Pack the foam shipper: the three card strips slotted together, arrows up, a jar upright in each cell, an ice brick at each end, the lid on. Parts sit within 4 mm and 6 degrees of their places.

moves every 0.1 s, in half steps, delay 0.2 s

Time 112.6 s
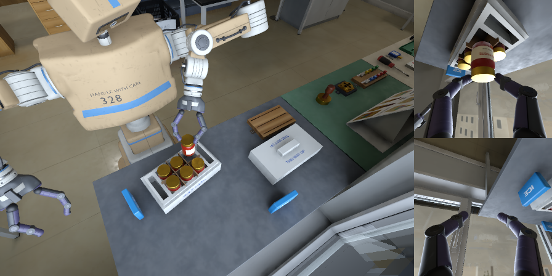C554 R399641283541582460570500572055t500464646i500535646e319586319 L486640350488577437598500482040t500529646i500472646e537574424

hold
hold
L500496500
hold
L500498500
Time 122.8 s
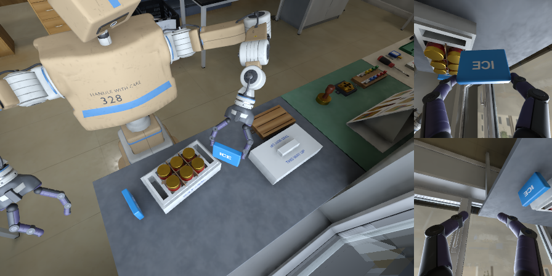C554 R400641283541582460570500572055t500464646i500535646e319586319 L515640344466577445585499447095t500557646i500446647e547587437

L436498543501538502500
L448502535502532501500
L460506527502524501500
L477510515501512502500
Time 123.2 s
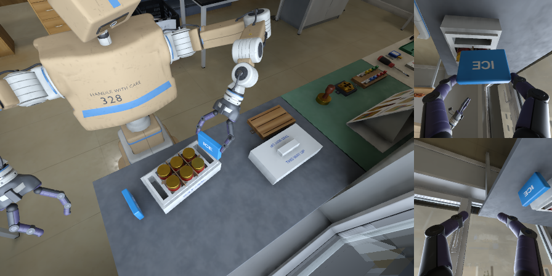C554 R400641283541582460570500572055t500464646i500535646e319586319 L503640351455577455570499429095t500557646i500446647e547586438

L494510506
L499504504500502500500
hold
hold
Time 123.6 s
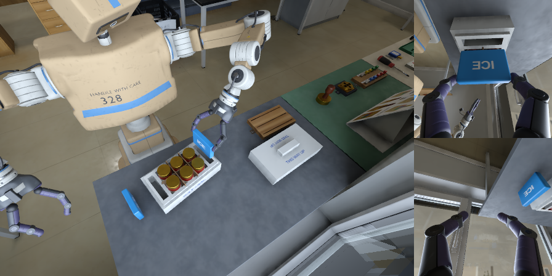C554 R400641283541582460570500572055t500464646i500535646e319586319 L501642353452577458566500425095t500557646i500446647e547587438

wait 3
L500498500
hold
L500496500
hold
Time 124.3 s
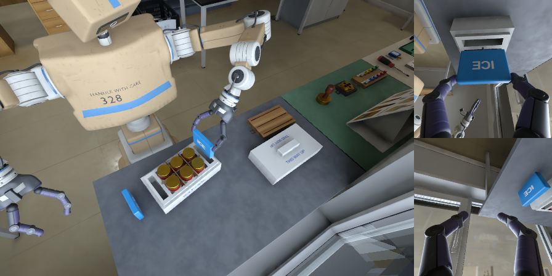C554 R400641283541582460570500572055t500464646i500535646e319586319 L501642353452577458566500425095t500557646i500446647e547587438

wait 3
L499498502
hold
hold
L499506502
L499516504
L499526504
